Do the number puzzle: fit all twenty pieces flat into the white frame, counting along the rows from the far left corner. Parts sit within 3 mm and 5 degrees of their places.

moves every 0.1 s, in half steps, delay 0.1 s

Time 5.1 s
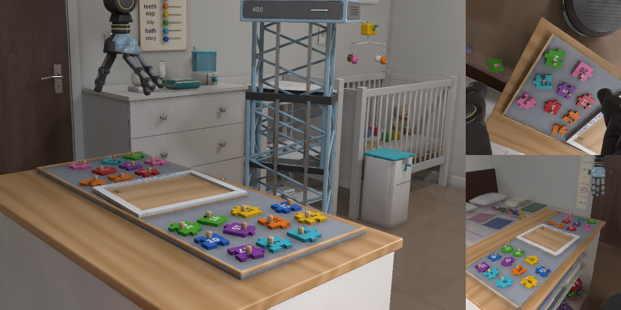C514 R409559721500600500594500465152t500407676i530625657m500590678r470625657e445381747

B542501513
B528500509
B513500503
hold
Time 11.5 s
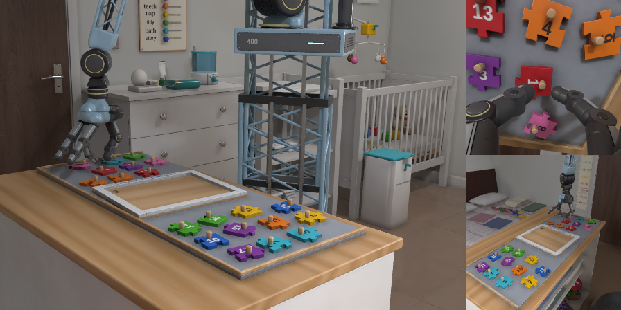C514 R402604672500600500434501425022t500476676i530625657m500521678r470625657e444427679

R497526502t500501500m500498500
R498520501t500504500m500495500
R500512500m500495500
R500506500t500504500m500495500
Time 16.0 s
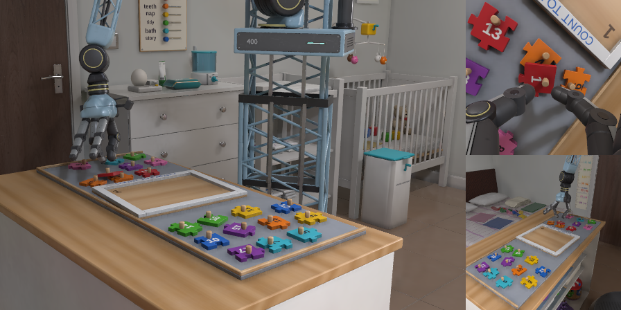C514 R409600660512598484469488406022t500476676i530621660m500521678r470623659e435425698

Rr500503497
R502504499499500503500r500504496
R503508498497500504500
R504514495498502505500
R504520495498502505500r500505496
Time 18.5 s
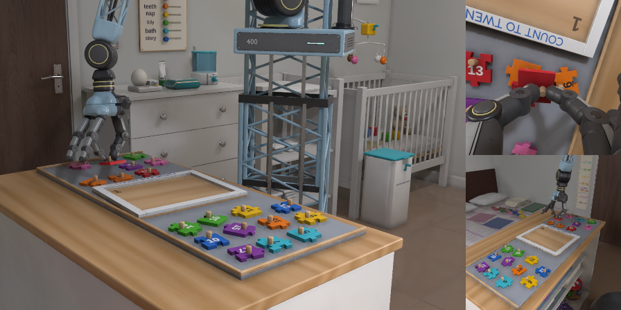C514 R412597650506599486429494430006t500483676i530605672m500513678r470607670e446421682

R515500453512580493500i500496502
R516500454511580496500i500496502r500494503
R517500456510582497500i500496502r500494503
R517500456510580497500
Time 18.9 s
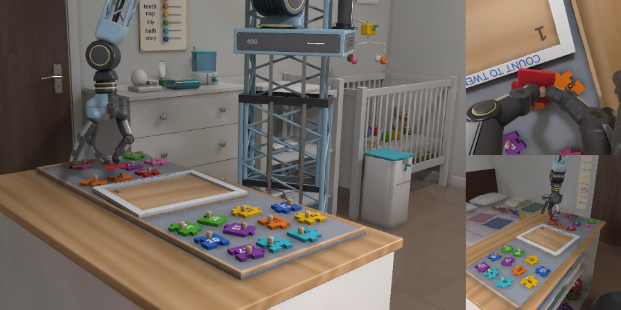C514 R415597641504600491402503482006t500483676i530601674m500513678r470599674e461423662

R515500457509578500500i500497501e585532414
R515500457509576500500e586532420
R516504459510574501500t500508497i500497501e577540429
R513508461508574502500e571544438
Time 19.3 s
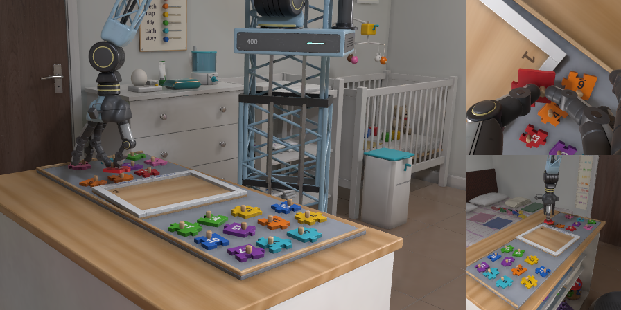C514 R418597632502600496408503539006t500483676i530597675m500513678r470595676e478429645

R511518466505562502500
R510524476504546503500
R505524488501526502500
R502520495501510502500
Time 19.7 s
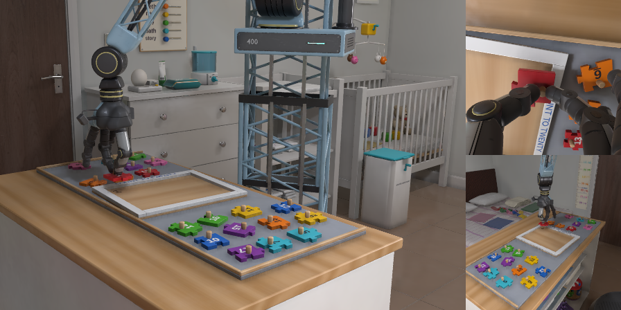C514 R421600625500600501434500575006t500483676i530596676m500513678r470595676e490438634

R500512500t500506497i500499501m500490496
Rt500504499m500494498
Rt500503499i500504498m500495499r500505497
Ri500508496m500495498r500508496
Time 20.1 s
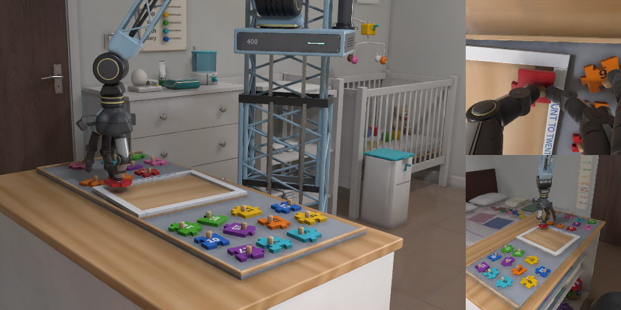C514 R421603625499600501438499578006t500483676i530595676m500513678r470595676e490440633

R500500500i500509495r500509495
R502508499500502500500i500507496r500507496
R503516498500504500500
R503520498
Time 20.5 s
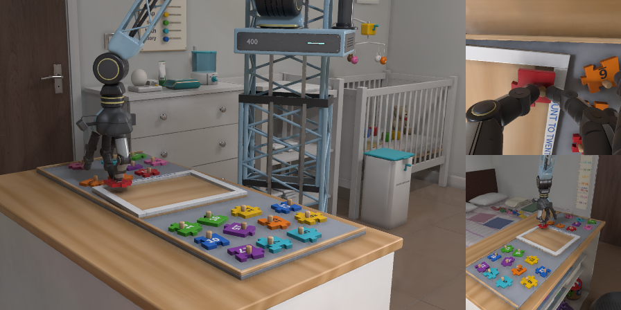C514 R421603625499600501438499578007t500483676i530604672m500513678r470604672e490441633

R501516497i500502499r500502499
R499510498
R497508499
R497508502
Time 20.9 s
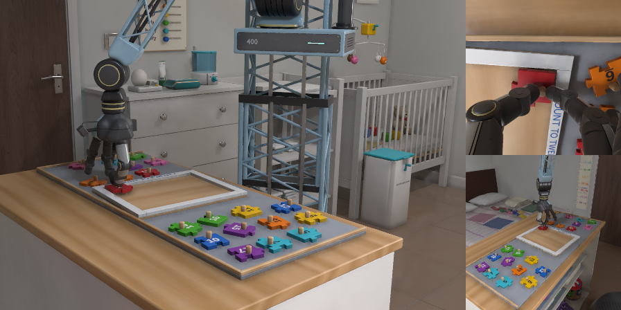C514 R421607624499600501439499579007t500483676i530606670m500513678r470606670e489443632

R497506502
hold
hold
R500500500m500496499
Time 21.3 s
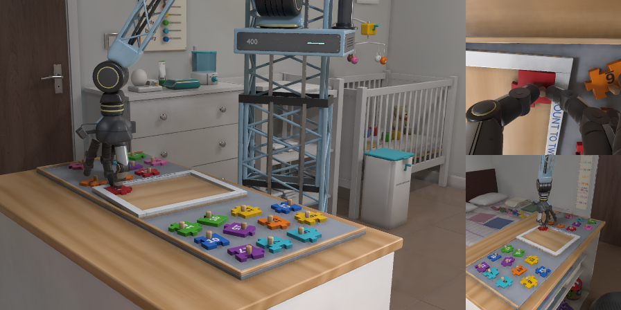C514 R421608624499600501439499579007t500483676i530607670m500513678r470607670e488444632

R500502500t500501499m500498499
Rt500499500m500501500
R500500500
R500498500t500499500m500501500
R500496500t500499500m500501500
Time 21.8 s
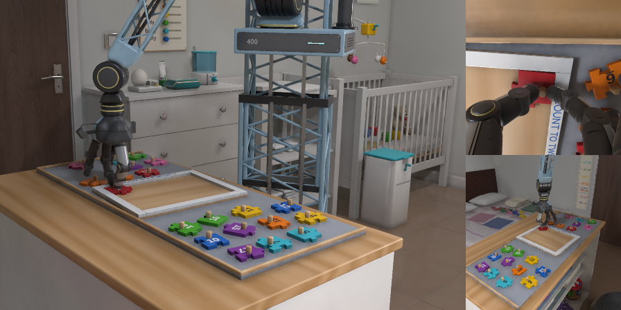C514 R421608624499600501439499579009t500482676i530607670m500514678r470607670e488444632

R501486502t500497500m500502500
R500474504500498500500t500494500i500504497m500507500r500504497
R498456522500488500500t500495500i500511493r500511493
R497448543500476500500t500497500i500513491r500512492
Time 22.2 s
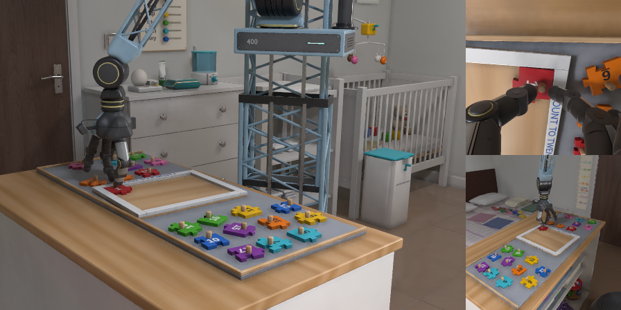C514 R421604625499600501438499578017t500478676i530609669m500519678r470609669e489442633

R496458578499460498500i500511491r500511492e466436546
R496476603501446497500i500506494r500507494e441440563
R497490614502440499500i500505496r500505495e425446574
R495496613500438500500r500503497e420452582
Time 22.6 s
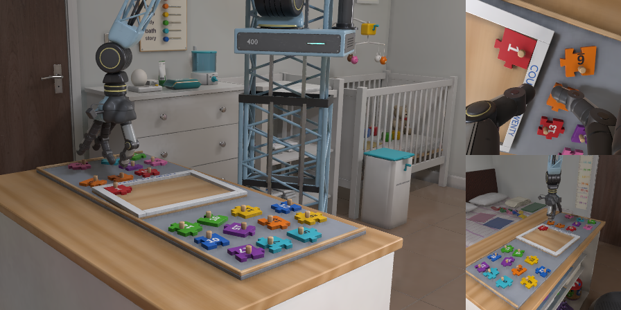C514 R420597642499600501416499555022t500476676i530618663m500522679r470622659e482429642

R497500609499440498500r500502498e417462585
R496500603501444497500i500505496e422468590
R497500600502446499500
R497500598502448499500i500502498
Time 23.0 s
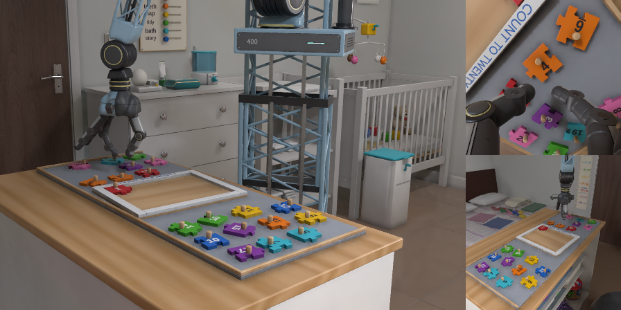C514 R419597665500600500401500515022t500476676i530623658m500522679r470624657e465420660

R497498598502448499500r500501500
R496498596500448500500
R496500596500448500500
R496500599499448498500
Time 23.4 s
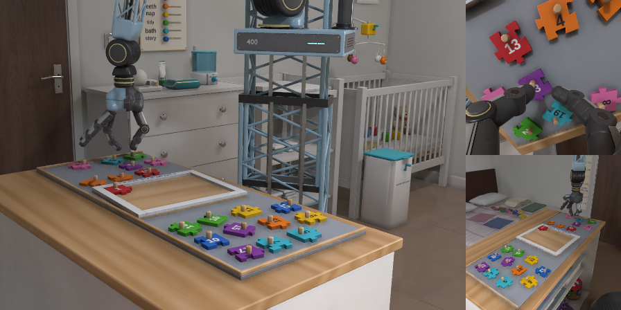C514 R419596685499600501403499476022t500476676i530624657m500522679r470625656e451415682

R496500599501448497500
R497504605502446499500
R498510607500444500500
R499518592500452500500
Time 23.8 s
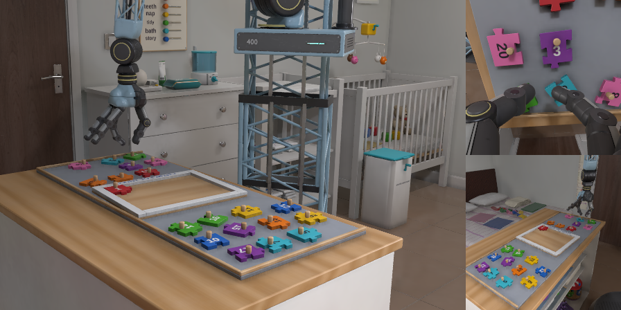C514 R418597706500600501420500440022t500476676i530624657m500522679r470625657e441414703

R498524570500464500500
R498524538502480499500
R499518514500492500500
R499510503500498500500
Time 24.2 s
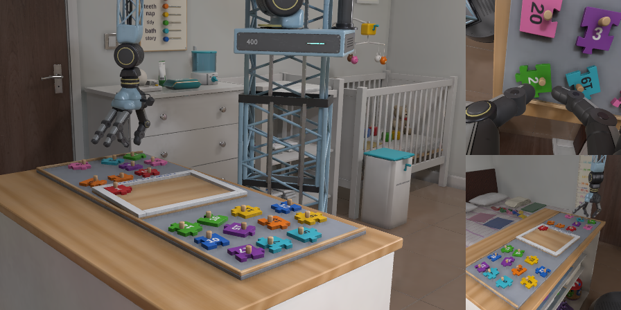C514 R417602719500600500436500423022t500476676i530624657m500522679r470625657e434417719

R501504502
hold
hold
R500512500
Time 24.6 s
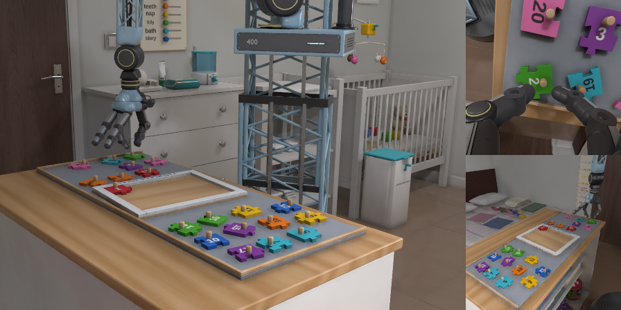C514 R418603719500600500436500423022t500476676i530624657m500522679r470625657e433418720

R500524500
R499530498
R500526500t500502500m500497500
R501518502t500505500m500494500
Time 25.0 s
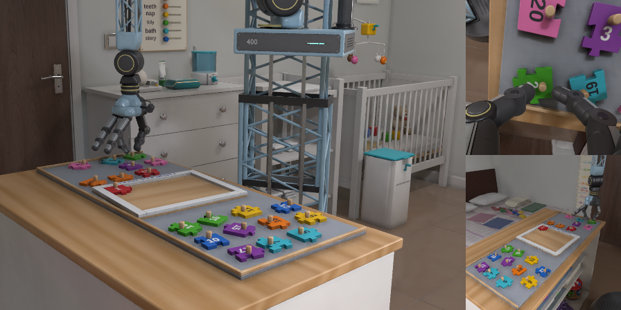C514 R417607719500600500436500423022t500476676i530624657m500522679r470625657e431422720

R501512502t500505500
R500506500t500505500m500494500
Rt500505500m500494500
Rt500505500m500499499
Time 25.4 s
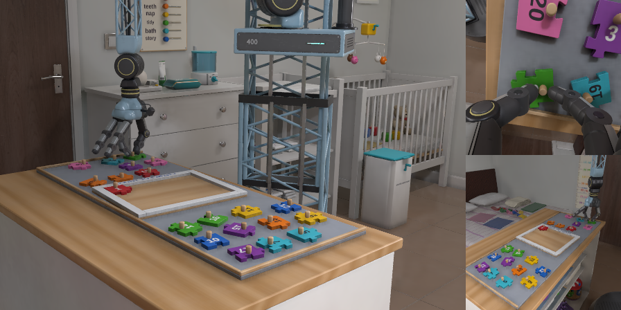C514 R417609719500600500436500423011t500481676i530624657m500515679r470625657e429425720

Rt500501500m500498499
Rt500503498i500498502m500493497r500499501
Rt500505497i500493506m500488495r500495505
R499498498t500507497m500487495r500492507
R500484500i500492506r500492507
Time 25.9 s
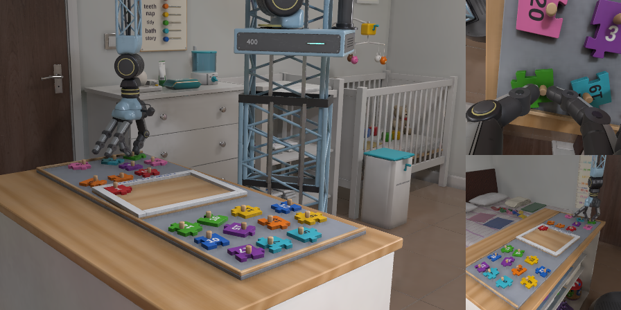C514 R417610719500600500436500423007t500483676i530622659m500513678r470623658e429425720

R503466496500502500500i500492506m500489496r500492506
R505448481500512500500i500492506r500491506
R507440459500526500500i500492505r500493505
R511454430500544500500i500492505r500492505
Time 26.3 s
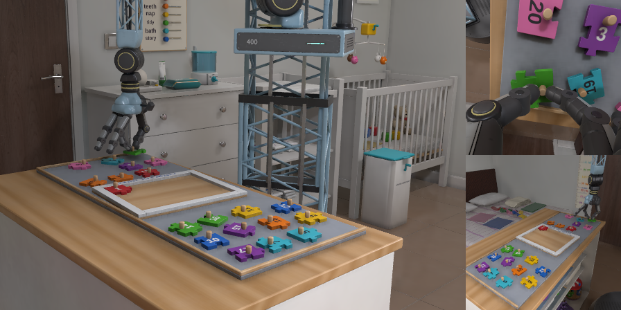C514 R418603718500600500434500425006t500483675i530612667m500513678r470612667e433419718

R518474405500560500500i500492505r500492505
R519490395502566499500i500492505r500494503
R518498396500566500500r500495502
R518500401500562500500r500496502e548508389
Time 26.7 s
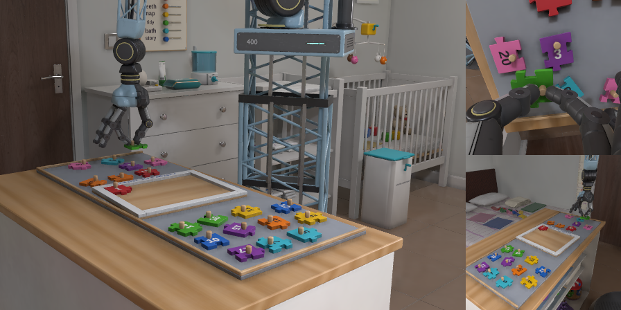C514 R420596700500600501410500457006t500483675i530603673m500513678r470603673e442413700

R515500409500558500500i500499500r500495503e554510392
R516500411500556500500r500494503e559510396
R516500413500554500500i500499500r500497501e563514403
R514498414498552501500i500497501e568514405
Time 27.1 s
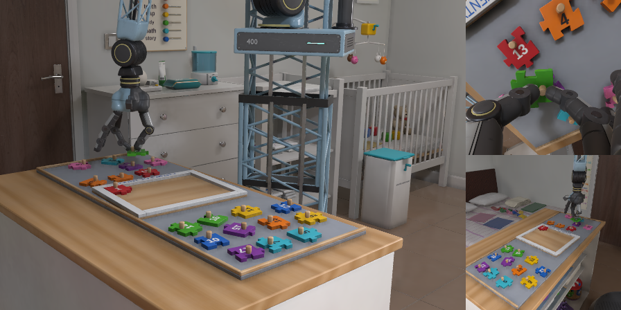C514 R424597680500600501400500500006t500483675i530599675m500513678r470598675e453415678

R515500416498552501500r500499500e572520407
R516500413500554500500i500497501e577522409
R517500412500556500500
R516500411501558502500
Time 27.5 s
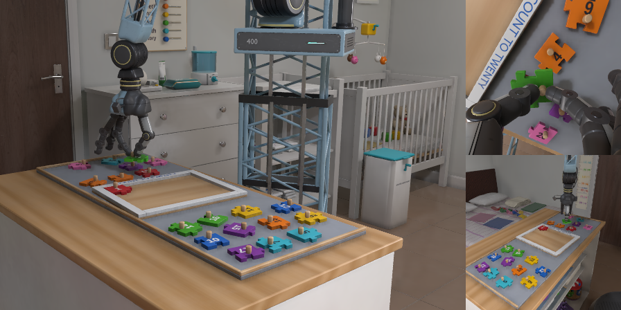C514 R427596662500600500408500538006t500483675i530596676m500513678r470595676e469419658

R517504408501560502500
R517508403500562500500
R514518414500556500500
R511528434498544501500
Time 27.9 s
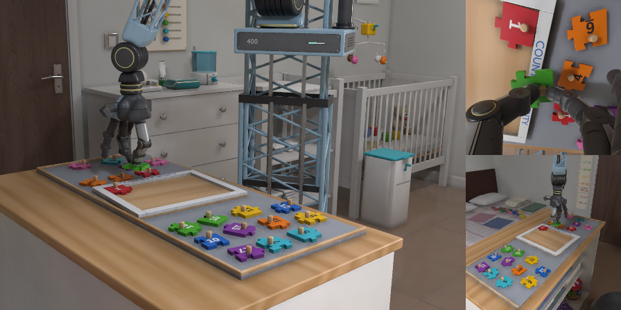C514 R431597643500600501433499574006t500483675i530595676m500513678r470595676e487427641

R507530459498526501500
R501524481498512501500
R500516496
R500506500
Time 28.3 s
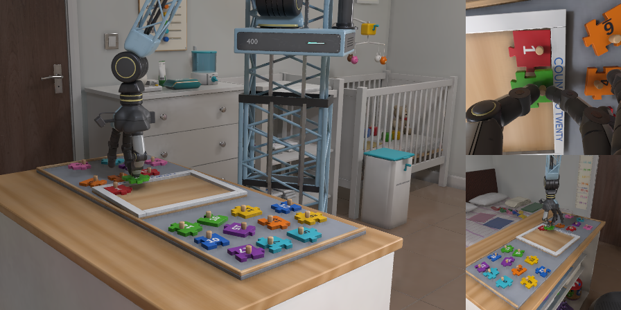C514 R432603633500600501451499587006t500483675i530595676m500513678r470595676e493435634

hold
hold
hold
hold
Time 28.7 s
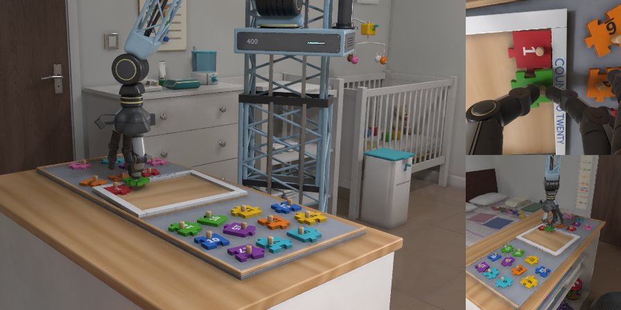C514 R432604633500600500451500587006t500483675i530595676m500513678r470595676e492435634

R502506499500502500500
R502512499500504500500
R503514501
R501512502
R500510500
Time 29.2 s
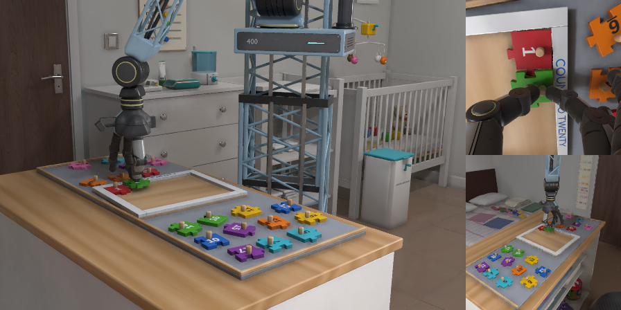C514 R432606633500600500453500588006t500483675i530595676m500513678r470595676e492436634

R498508501
R498506501
R498504501
R500502500
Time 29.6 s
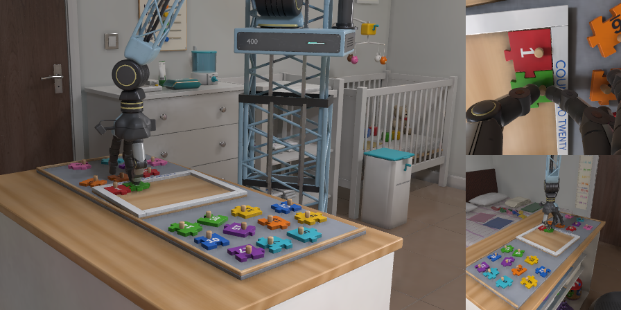C514 R432608633500600500453500588006t500483675i530595676m500513678r470595676e491438633

hold
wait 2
R500500500t500504498m500495498
R500502500t500499500m500499500
Rm500501500
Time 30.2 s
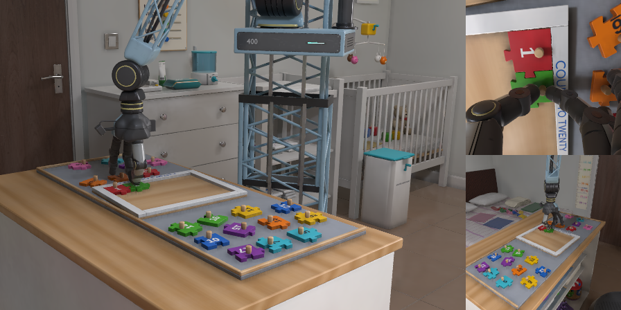C514 R432608633500600500453500588006t500483675i530595676m500513678r470595676e491438633

R500498500t500499500
Rt500499500m500501500
R500496500t500499500m500501500
R501486502t500495500i500502499m500505500r500502499
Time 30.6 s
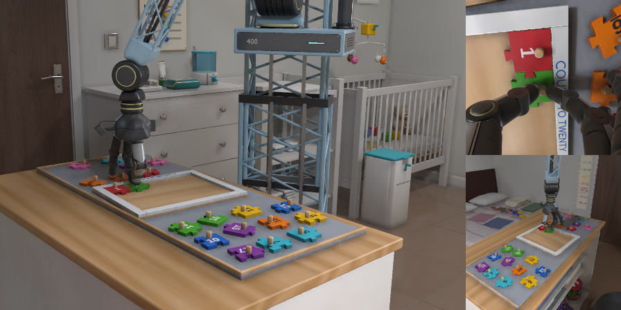C514 R432608633500600500453500588010t500481676i530595676m500514678r470595676e491438633

R500474504t500494500i500515492m500507500r500515492
R496458518500498500500t500496500i500520489r500520489e514468508
R493448536502494499500i500520488r500520488e505458518
R488456564502490499500i500515489r500515489e479454532
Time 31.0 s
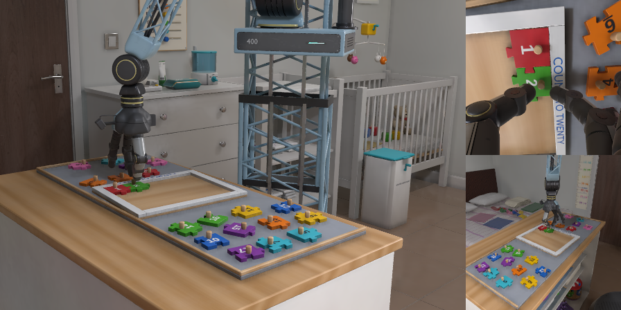C514 R432603634500600500452500588020t500476676i530607670m500520678r470607670e492434635

R484476587500488500500i500510492r500510492e452460545
R481492605500486500500
R478498613500484500500i500505496r500505496
R480500616502484499500
